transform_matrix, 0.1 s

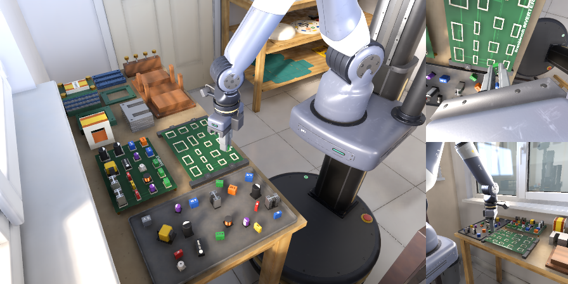R 390 -141 72, 1 0 -100, -96 -29 -1, 11. Base. Camera 832 337 655, -48 -58 -66, -76 65 -2
matrix: 0.287 -0.958 0.012 0.390 -0.958 -0.287 0.002 -0.141 0.002 -0.012 -1.000 0.072; gripper: 0.011
base: 0.000 0.000 0.000

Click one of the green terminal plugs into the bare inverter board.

matrix: 0.001 -1.000 0.004 0.366 -1.000 -0.001 -0.008 -0.183 0.008 -0.004 -1.000 0.065; gripper: 0.000
